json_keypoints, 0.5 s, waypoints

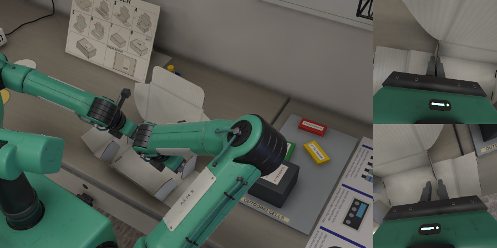R 489 -45 103, 42 -4 -91, -12 -99 -1, 19. L 555 185 48, 50 -4 -87, -6 -100 0, 2. Base. Camera -154 -634 1177, 53 45 -72, 60 -80 -5
{"right": {"points": [439.0, -40.0, 212.1, 491.3, -25.4, 103.4, 486.8, -63.7, 102.9]}, "left": {"points": [495.6, 189.6, 152.2, 554.4, 174.2, 48.1, 555.8, 196.5, 48.0]}, "base": [0.0, 0.0, 0.000]}

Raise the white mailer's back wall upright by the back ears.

{"right": {"points": [371.0, -20.7, 230.3, 389.5, -13.6, 111.6, 382.6, -32.5, 111.1]}, "left": {"points": [496.9, 190.0, 147.6, 555.3, 175.8, 43.3, 556.6, 195.8, 43.2]}}
